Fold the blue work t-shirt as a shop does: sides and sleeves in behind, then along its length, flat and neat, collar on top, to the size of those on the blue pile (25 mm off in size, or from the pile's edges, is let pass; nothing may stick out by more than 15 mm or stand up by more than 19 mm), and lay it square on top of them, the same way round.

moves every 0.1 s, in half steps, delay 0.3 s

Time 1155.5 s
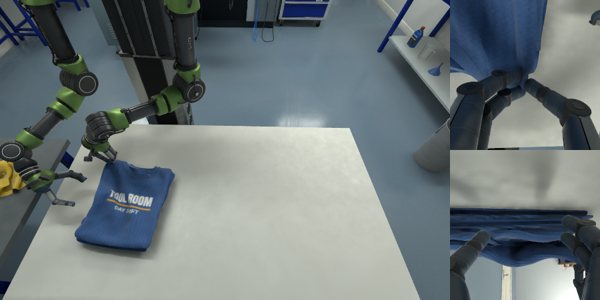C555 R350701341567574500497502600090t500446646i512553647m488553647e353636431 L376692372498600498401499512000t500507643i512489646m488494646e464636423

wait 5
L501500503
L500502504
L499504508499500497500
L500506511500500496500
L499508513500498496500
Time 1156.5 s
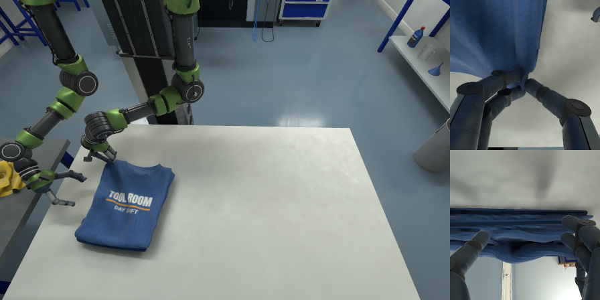C555 R350701341567574500497502600090t500446646i512553647m488553647e353636431 L375693373500600498401500512000t500507643i512489646m488494646e463636422

L499510513502498496500
L496512514502498496500
L496512514502498496500
L496512514502498496500
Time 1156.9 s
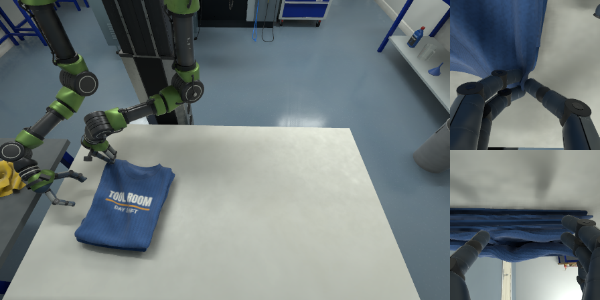C555 R350701341567574500497502600090t500446646i512553647m488553647e353636431 L375694374501600498401501511000t500507643i512489646m488494646e463636422

L499510513500498496500
L500508511
L499504508
hold
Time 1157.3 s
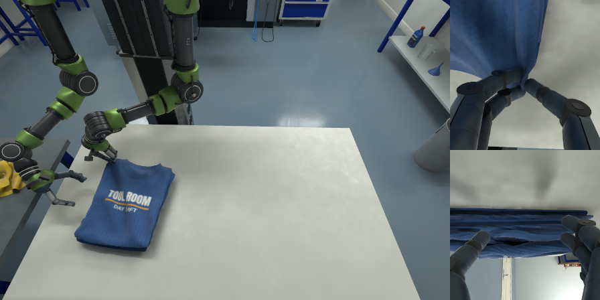C555 R350701341567574500497502600090t500446646i512553647m488553647e353636431 L374696376503600499401504510000t500507643i512489646m488494646e462636422

hold
L501500503
hold
hold
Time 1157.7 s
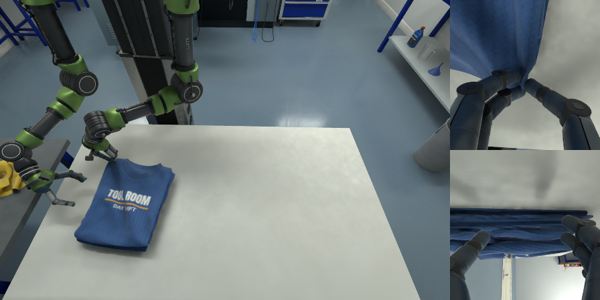C555 R350701341567574500497502600090t500446646i512553647m488553647e353636431 L374697377505600499401505510000t500507643i512489646m488494646e462636422

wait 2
R501500503t500493500i500507500m500507500 L502500501501500498500
R499504502t500485500i500515500m500515500 L501502503
R497510501501502503500 L501506503
R496516498502502505500m500509499 L501510503499500497500
R496520498 L501514503500500496500
R496522498502502505500t500499500 L501516503501500494500
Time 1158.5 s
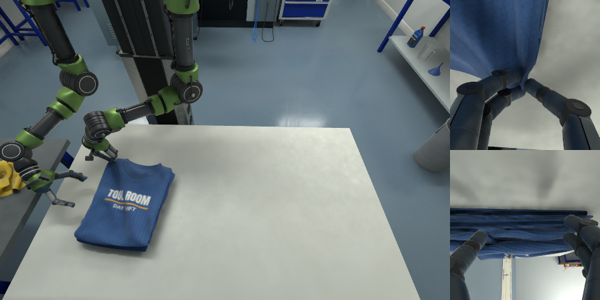C555 R350701341567574500497502600102t500440646i512559647m488559647e353636431 L374698377506600499401506510000t500507643i512489646m488494646e461636422

R494524499502502505500 L500518504501500494500
R494526499503502508500 L500518504499500493500
R494524499 L500518504
R494522498501502507500 L499516502498500495500
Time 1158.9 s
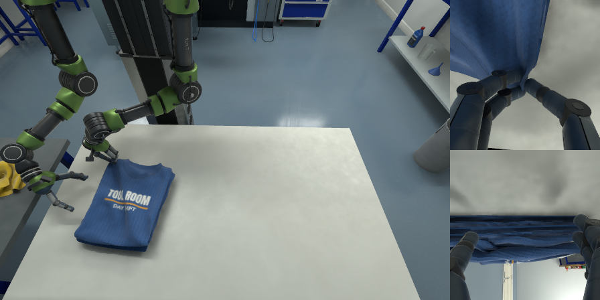C555 R349704340566576501498501600119t500431646i512567647m488568647e353636430 L374700377508600499401508510000t500507643i512489646m488494646e460636421

R496516498 L501512503
R498512499 L501508503
R500506500501502503500
hold
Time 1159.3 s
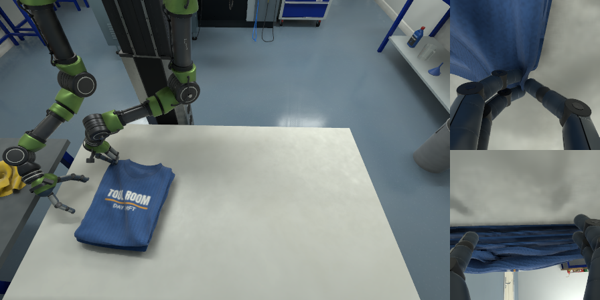C555 R348708340563578501499499600120t500431646i512568647m488568646e352636429 L374703377511599499401511510000t500507643i512489646m488494646e459636420

R501500503
hold
hold
R500496500498498499500
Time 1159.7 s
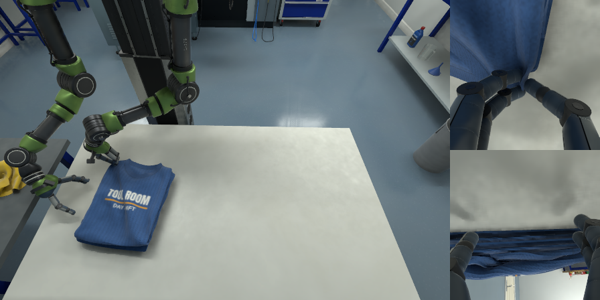C555 R348709340562579501500499600120t500431646i512568647m488568646e352636428 L374704378512599499401512510000t500507643i512489646m488494646e459636420

R501490498497496501500
R500482496495494502500
R501474494494492504500
R501464492491488505500
R501456487488484508500
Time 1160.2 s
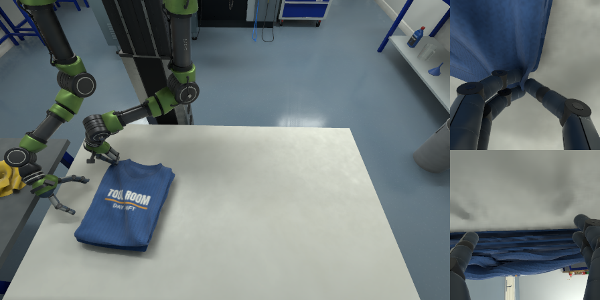C555 R348709340562579501500499600120t500431646i512568647m488568646e352636428 L374704378512599499401512510000t500507643i512489646m488494646e459636420

R503448482483480508500
R505444478483478510500
R508444477481476509500
R510444476481474509500
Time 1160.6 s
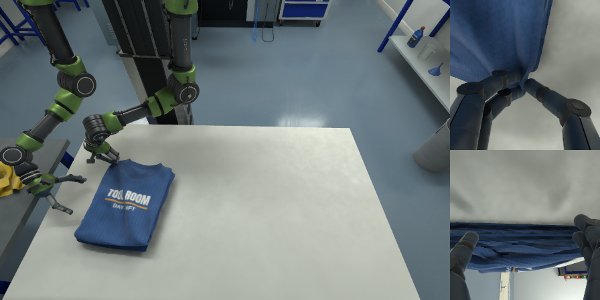C555 R347705338560580501494503600120t500431646i512568647m488568646e352636428 L374704378512599499401512510000t500507643i512489646m488494646e459636420

R513446475480470511500
R516448472479468513500
R524448469478464515500
R530450467478462515500
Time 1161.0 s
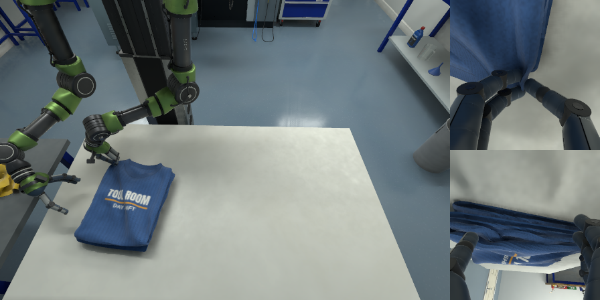C555 R348696335555583500481512598120t500431646i512568647m488568646e352636427 L374704378512599499401512510000t500507643i512489646m488494646e459636420

R533450464478462516500
R537454464479462517500
R537458464479462517500
R538462462479462517500
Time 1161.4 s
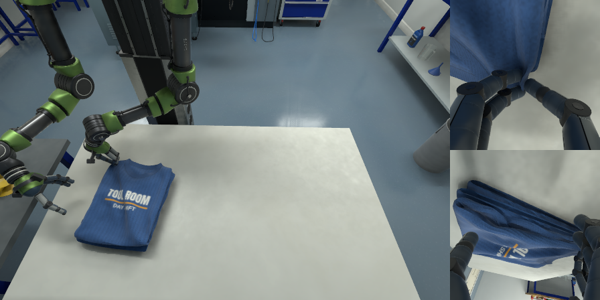C555 R351689330549587500463521591120t500431646i512568647m488568646e351635424 L374704378512599499401512510000t500507643i512489646m488494646e459636420

R538470462480460515500
R538474462480460515500
R538480462483458514500
R536482461485458515500
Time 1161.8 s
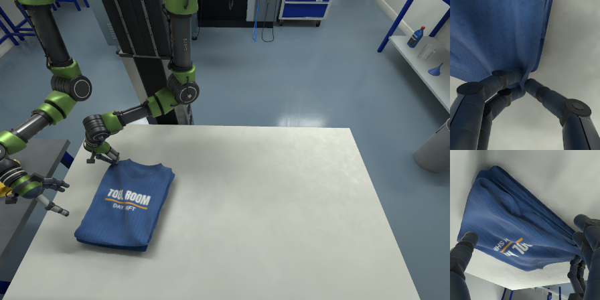C555 R356682324541591499443526578120t500431646i512568647m488568646e351635420 L374704378512599499401512510000t500507643i512489646m488494646e459636420

R536482461487456516500
R536484461487456516500
R536486463487458514500
R535490465490462513500
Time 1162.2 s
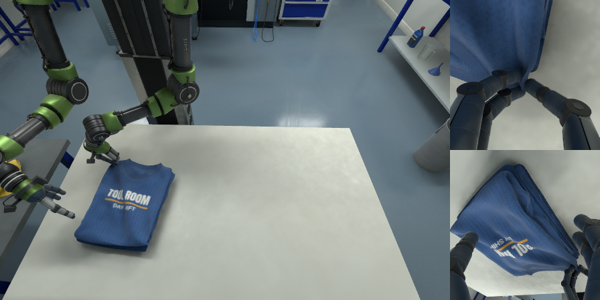C555 R361679318533594499426527561120t500431646i512568647m488568646e351633413 L374704378512599499401512510000t500507643i512489646m488494646e459636420

R529492469491468511500
R524494474492474509500
R518496484492480508500
R514496488496486505500
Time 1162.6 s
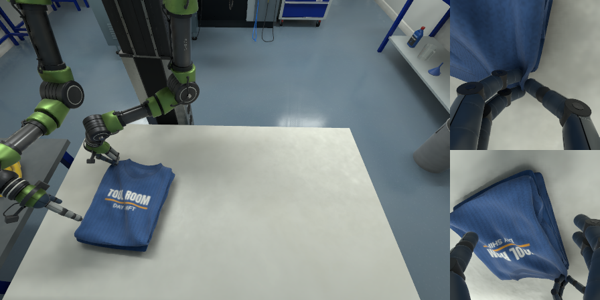C555 R366677312525597499412524541120t500431646i512568647m488568646e351631405 L374704378512599499401512510000t500507643i512489646m488494646e459636420

hold
hold
hold
hold
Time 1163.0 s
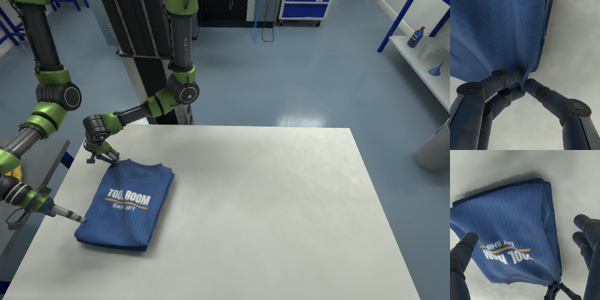C555 R370677308521598498406521528120t500431646i512568647m488568646e352629400 L374704378512599499401512510000t500507643i512489646m488494646e459636420

R504498500499500502500
R512500498
R522500494498498504500
R534502493499496506500
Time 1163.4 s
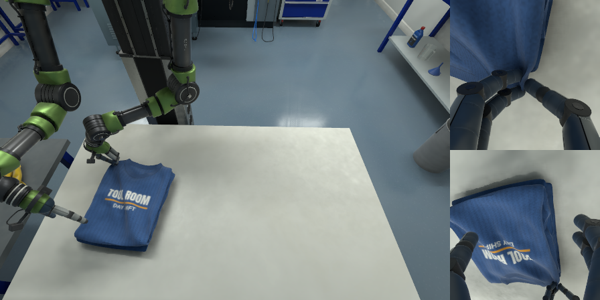C555 R370677307521598499406520527120t500431646i512568647m488568646e352629399 L374704378512599499401512510000t500507643i512489646m488494646e459636420

R544504489499494508500
R551506487499494508500
R554506486501494509500
R554506486501494509500
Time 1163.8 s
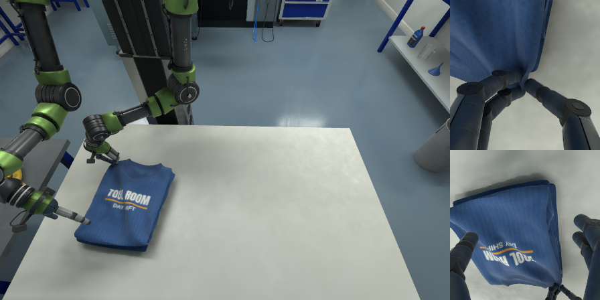C555 R373677306519598498405518526120t500431646i512568647m488568646e353628398 L374704378512599499401512510000t500507643i512489646m488494646e459636420

R552504485501494509500
R547506488499494508500
R537502490
R527502494498498504500
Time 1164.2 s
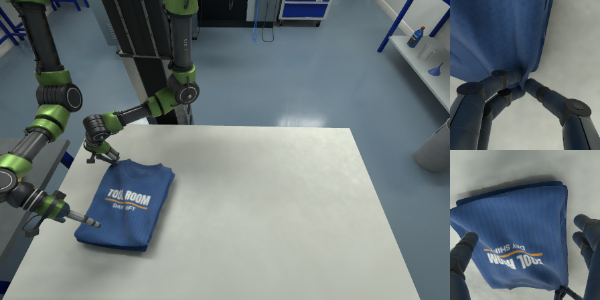C555 R381678304514599499404514523120t500431646i512568647m488568646e356627395 L374704378512599499401512510000t500507643i512489646m488494646e459636420

hold
R508500501
hold
hold
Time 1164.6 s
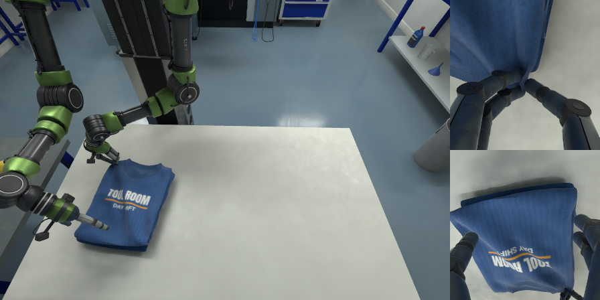C555 R386679302511599499403511521120t500431646i512568647m488568646e358626393 L374704378512599499401512510000t500507643i512489646m488494646e459636420

hold
R497500503t500508500i500493500m500491500
R493504506499500497500t500512500i500489500m500488500
R483510508499498493500t500511500i500489500m500488500
R476516511498498490500t500511499i500490499m500488500
R466522514497498486500t500511499i500490499m500488500
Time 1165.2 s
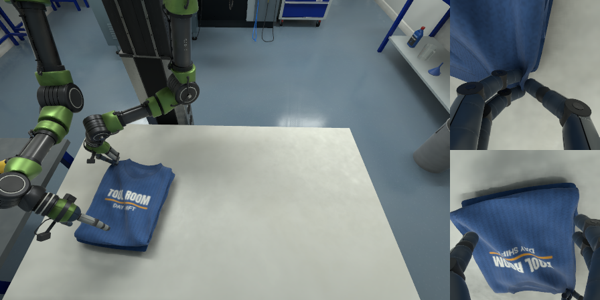C555 R387679302511599499403511521117t500432646i512566647m488566647e359626393 L374704378512599499401512510000t500507643i512489646m488494646e459636420

R461528516496500483500t500511500i500489500m500488500
R460534517495500481500t500513500i500488500m500488500
R462538516493500480500t500513500i500487500m500488500
R470542513493500480500t500512500i500488500m500488500
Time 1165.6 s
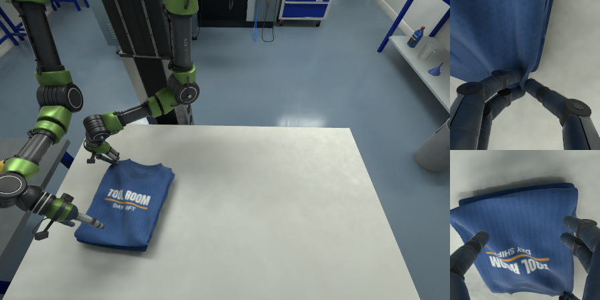C555 R384681303515599498403515520087t500447645i512552647m488551647e357627394 L374704378512599499401512510000t500507643i512489646m488494646e459636420

R476542509493500480500t500512500i500488500m500488500
R486544507496500485500t500512500i500488500m500488500
R491546505497500488500t500511500i500488500m500489500
R497548503t500503500i500498500m500498500
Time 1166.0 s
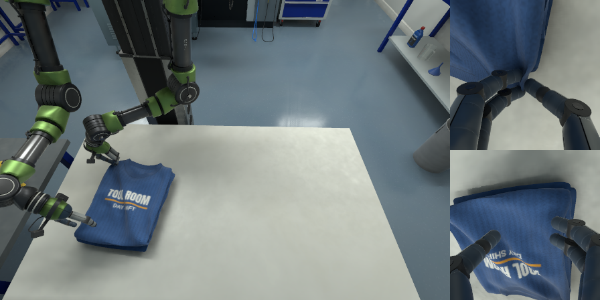C555 R378687305525597496405526519058t500462645i512538646m488537647e353628397 L374704378512599499401512510000t500507643i512489646m488494646e459636420

R499548502498500495500t500508498i500494499m500494499
R499546502t500501500i500499500m500499500
R501542503499500497500t500507498i500494499m500494499
R501532503499500497500t500499501i500498500m500499500
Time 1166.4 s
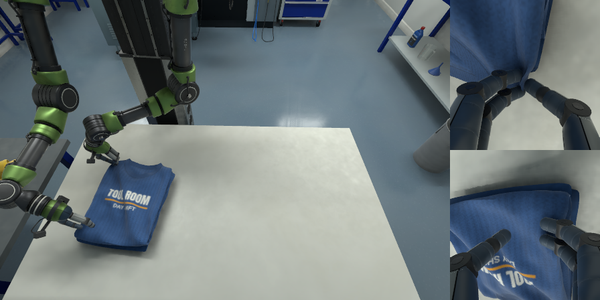C555 R376694306533594494408534518034t500474645i512526647m488525647e352627396 L374704378512599499401512510000t500507643i512489646m488494646e459636420

R501522503t500504499i500497499m500497499
Rt500497502i500500501m500501501
R501506503t500498501m500502501
hold
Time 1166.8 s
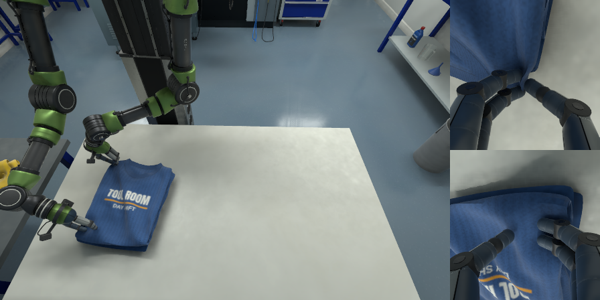C555 R376701306535594493408535518027t500479644i512523646m488522646e351626394 L374704378512599499401512510000t500507643i512489646m488494646e459636420

Ri500502501m500503501
Ri500503501
Rm500504501
hold
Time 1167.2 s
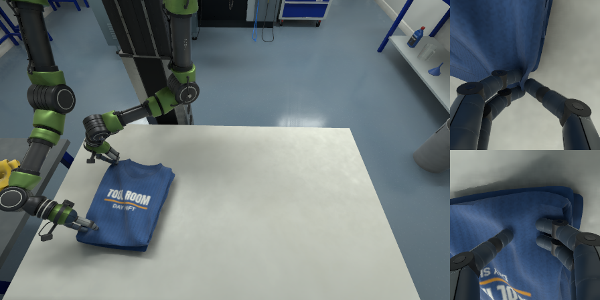C555 R376702306535593493408536518028t500476646i512521646m488521646e351626393 L374704378512599499401512510000t500507643i512489646m488494646e459636420

Ri500504502m500505502
R502502501 L500500500
R499502497
R498504495i500504501 L499500497
R497504492m500505501 L500500496
R496504489 L501498494
R495502487i500505501 L501498494
R493502486 L501500494
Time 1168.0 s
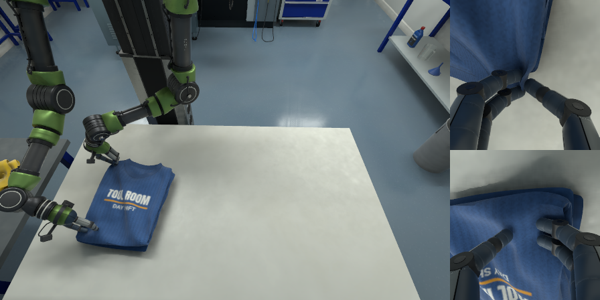C555 R376702305535593493408536518029t500476646i512522647m488522647e351625392 L374704377512599499401512510000t500507643i512489646m488494646e458636420

R493502486 L499500493
R495502487i500506501m500506502 L499500493
R495502487 L501498494
R496502489 L501498494
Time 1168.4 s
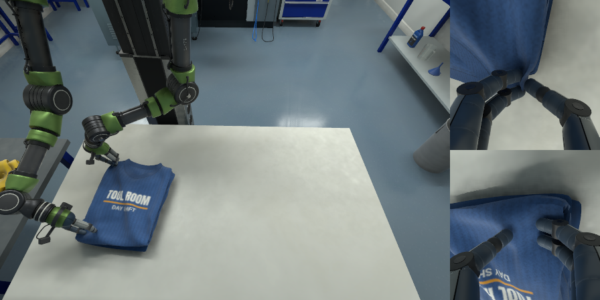C555 R375702303535593494408536518029t500476646i512522646m488522646e350624390 L374704376512599499401512510000t500507643i512489646m488494646e458636420

R495502491
hold
L501500498
hold
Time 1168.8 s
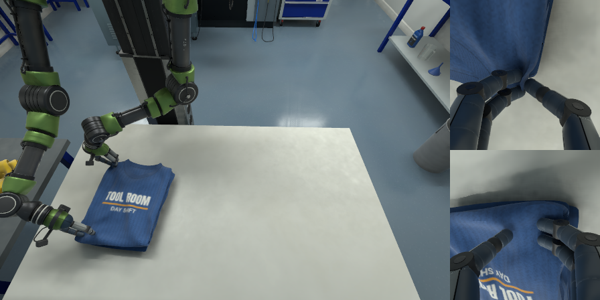C555 R374702302535593494408536518029t500476646i512523646m488523647e350622387 L373704375512599499401512510000t500507643i512489646m488494646e457636419

Rm500506501 L500500500
hold
Ri500506501
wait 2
R500500500m500506502
R500494500i500505502
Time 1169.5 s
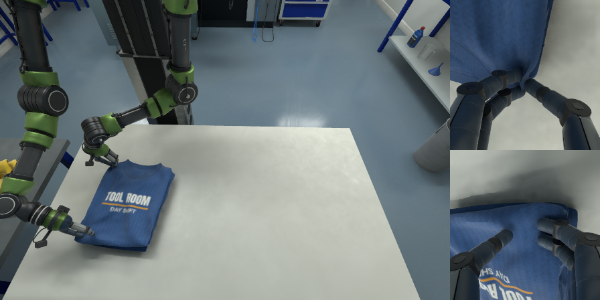C555 R374702301535593493408536518030t500476646i512523646m488523646e349622386 L373704375512599499401512510000t500507643i512489646m488494646e457636419

R498484499
R498472499m500506501
R497460501
R498450504i500502500m500503500
R500458504i500498499m500498499
R500472504i500496499m500495499
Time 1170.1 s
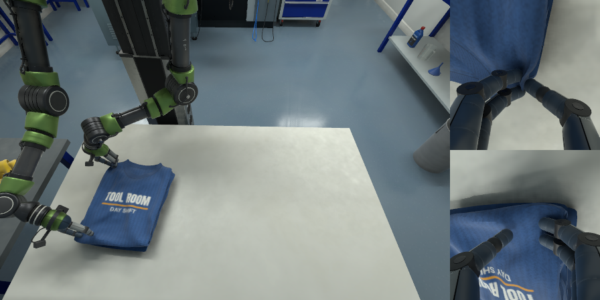C555 R374701301535593493408536518033t500476646i512526648m488526648e349623387 L373704375512599499401512510000t500507643i512489646m488494646e457636419

Ri500496499
hold
hold
R497482501502500501500t500497500i500501500m500501500
